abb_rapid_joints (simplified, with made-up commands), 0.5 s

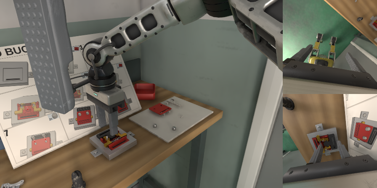R joints -53 134 25 83 -56 61 -56, 485 -388 49, 0 0 -100, 93 -36 0, 47. L joints 134 11 -85 96 -46 97 -90, 279 -22 320, 0 0 -100, 0 -100 0, 110. Torso joints 320. Camera 180 -6 369, 42 -80 -42, -89 -45 -3
T_ROB_R: MoveAbsJ [-52.9,134.2,24.8,82.7,-56.3,61.0,-55.6], v10, fine, tool0;
T_ROB_R: g_MoveTo 46.8;
T_ROB_L: MoveAbsJ [133.6,11.4,-84.9,96.2,-45.7,97.2,-90.2], v10, fine, tool0;
T_ROB_L: g_MoveTo 110.0;
Set_torso [319.5];

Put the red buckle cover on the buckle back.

T_ROB_R: MoveAbsJ [-47.8,126.8,21.1,80.7,-58.3,64.9,-63.5], v150, fine, tool0;
